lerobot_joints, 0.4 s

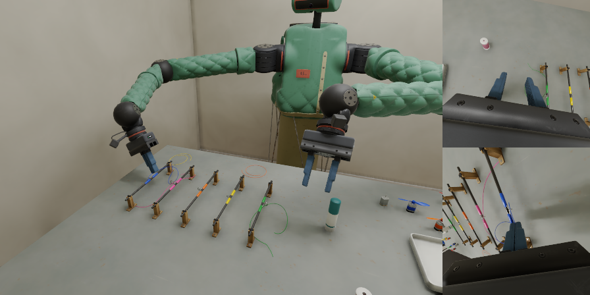R joints 80 71 -86 86 112 -65 -154, 824 -560 852, 22 46 -86, -25 -83 -50, 0. L joints 86 23 -85 85 58 -67 -130, 978 -52 960, 58 -19 -79, -31 -95 0, 40. Torso joints 582. Camera 1505 -153 1304, -87 -21 -44, -22 97 -2
{"right_j1.pos": 79.5, "right_j2.pos": 70.9, "right_j3.pos": -85.8, "right_j4.pos": 85.6, "right_j5.pos": 111.8, "right_j6.pos": -65.0, "right_j7.pos": -154.4, "right_grip.pos": 0, "left_j1.pos": 86.5, "left_j2.pos": 22.7, "left_j3.pos": -84.7, "left_j4.pos": 85.5, "left_j5.pos": 58.1, "left_j6.pos": -66.8, "left_j7.pos": -130.5, "left_grip.pos": 36, "t1.pos": 581.9}

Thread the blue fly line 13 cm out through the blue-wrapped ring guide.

{"right_j1.pos": 81.2, "right_j2.pos": 66.8, "right_j3.pos": -87.1, "right_j4.pos": 78.4, "right_j5.pos": 116.1, "right_j6.pos": -72.8, "right_j7.pos": -158.5, "right_grip.pos": 2, "left_j1.pos": 86.5, "left_j2.pos": 22.7, "left_j3.pos": -84.7, "left_j4.pos": 85.6, "left_j5.pos": 58.1, "left_j6.pos": -66.8, "left_j7.pos": -130.4, "left_grip.pos": 36, "t1.pos": 581.4}
